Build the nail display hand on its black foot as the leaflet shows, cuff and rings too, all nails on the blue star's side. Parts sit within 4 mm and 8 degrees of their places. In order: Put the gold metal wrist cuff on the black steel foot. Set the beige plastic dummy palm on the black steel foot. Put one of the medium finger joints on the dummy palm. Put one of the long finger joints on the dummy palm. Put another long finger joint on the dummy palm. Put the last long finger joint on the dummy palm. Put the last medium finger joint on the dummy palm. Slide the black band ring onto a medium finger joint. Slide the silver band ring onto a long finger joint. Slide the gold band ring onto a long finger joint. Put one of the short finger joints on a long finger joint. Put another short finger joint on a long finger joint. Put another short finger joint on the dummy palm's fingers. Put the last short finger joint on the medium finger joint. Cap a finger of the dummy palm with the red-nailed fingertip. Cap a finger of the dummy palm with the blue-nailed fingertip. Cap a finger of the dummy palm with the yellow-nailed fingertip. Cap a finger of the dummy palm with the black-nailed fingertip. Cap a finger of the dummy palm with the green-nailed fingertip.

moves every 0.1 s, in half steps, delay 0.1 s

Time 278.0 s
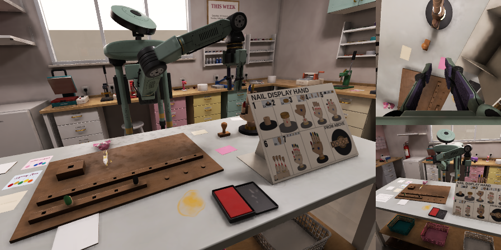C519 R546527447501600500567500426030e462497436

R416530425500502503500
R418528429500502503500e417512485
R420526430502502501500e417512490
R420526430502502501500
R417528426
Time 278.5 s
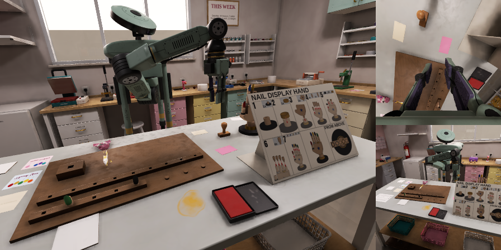C519 R524534428500600501565501424030e438502429

R419530427
R421528429500502503500
R418528429
R420528430502502501500
R419528427e442510513
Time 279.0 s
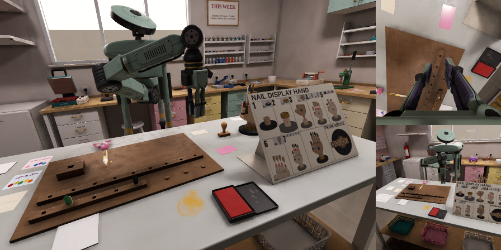C519 R502542408499600502564502423030e419509428

R419528427
R418526429499502502500
R420528430e458496517
R417530426e463492518
R417526426500502500500
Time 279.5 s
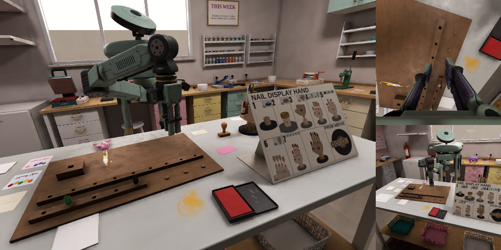C519 R480550389499600503563503423030e405512432

R421528429
R423532433
R431540441
R443546449499502502500
R466544468
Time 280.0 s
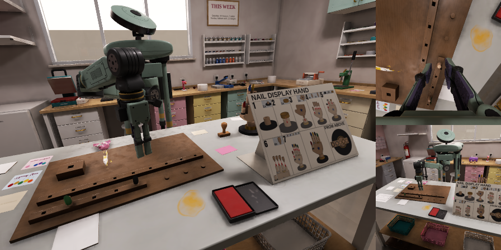C519 R458558371499600504563503422030e399517433

R488536486
R500522497
R500514500
R500508500
R500504500
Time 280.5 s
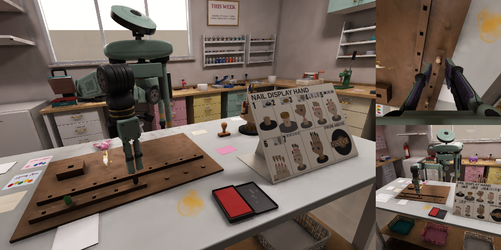C519 R454567366499600504562504422030e398521433

hold
hold
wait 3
R500514500
R500530500
R500544500
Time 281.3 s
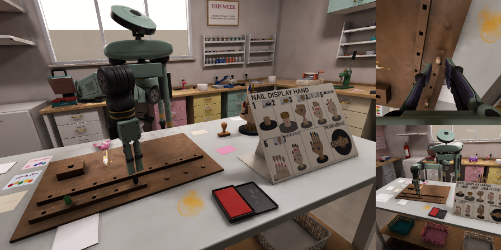C519 R454568366499600503562503422030e397522432

R502548501
R500540500
R500526500
R500512500
hold
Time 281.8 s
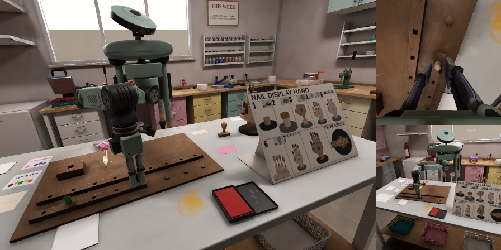C519 R454578366499600504562503422030e396526432

hold
hold
R500498500500500500470
hold
hold
hold
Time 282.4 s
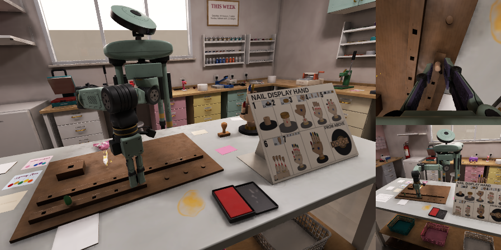C519 R454579366499600503562503422022e396527432

hold
hold
hold
hold
hold
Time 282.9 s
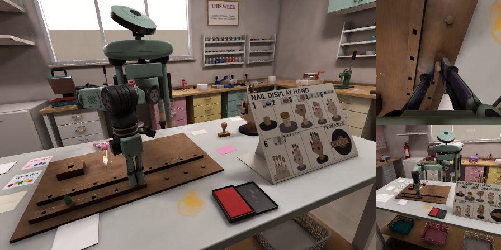C519 R454579366499600503562503422015e396527432

hold
R500484500
R503466502
R515446513
R530436527
R548436546
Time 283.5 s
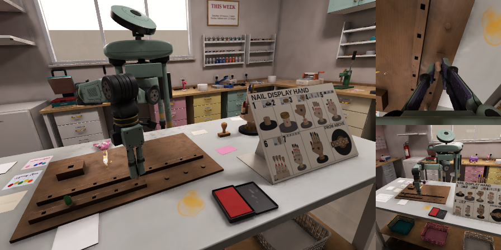C519 R456570368499600503562503422015e396523432

R562446564500498500500
R569460572
R573466574
R573468577501498498500
R571470576
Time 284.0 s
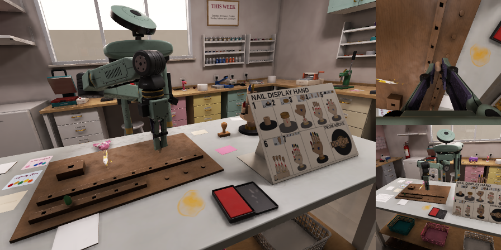C519 R473558386499600502563503422015e400515433

R573470577
R576470576
R576468576500498500500
R575468578
R570470577
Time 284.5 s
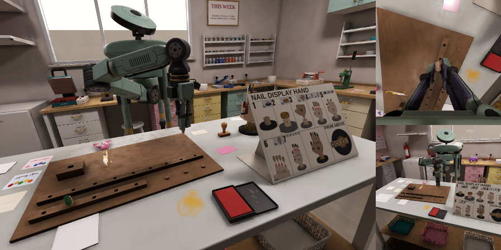C519 R493549407498600502564502423015e409508432

R572470578501498498500
R572468578
R570468577
R571468580
R571468580500498497500e569484500
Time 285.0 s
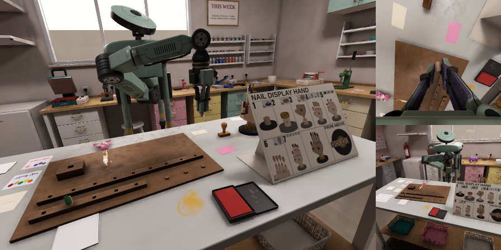C519 R512541428499600502565502424015e423501431

R569468579e574498496
R567470578e576490503
R570468582500498500500e581482511
R568468583e588494511
R567468582e587498516
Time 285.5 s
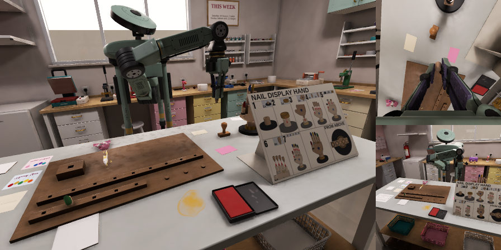C519 R531532450499600501566501425015e444496432

R566470579
R567468582500498497500
R567468582e590496532
R566468579e594502537
R571470576500498500500
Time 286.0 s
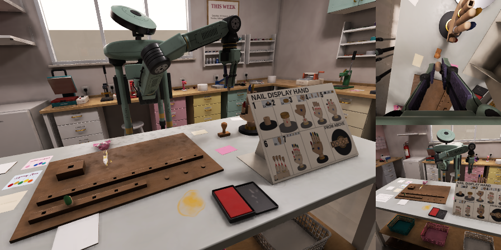C519 R549523472500600501567500425015e467494440

R579470569
R584470558
R583478528
R582486499
R574496472
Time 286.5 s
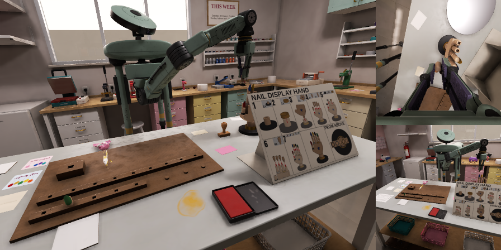C519 R571516485499600501567501426015e491491457

R565502460498498496500
R544508465
R525512479
R511512488
R503510495
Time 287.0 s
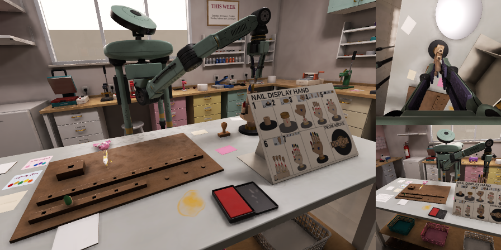C519 R583517479500600500568500426015e502494467

R500508497
R498506499
hold
hold
hold
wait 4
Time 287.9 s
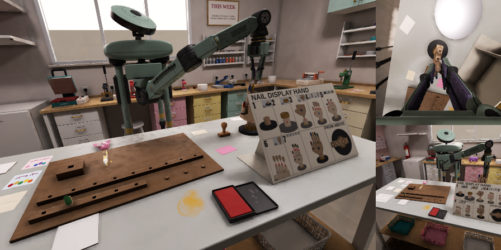C519 R583519478501600500568500427015e501495466

R500516500
R500532500
R501540498
R500536500
R500528500
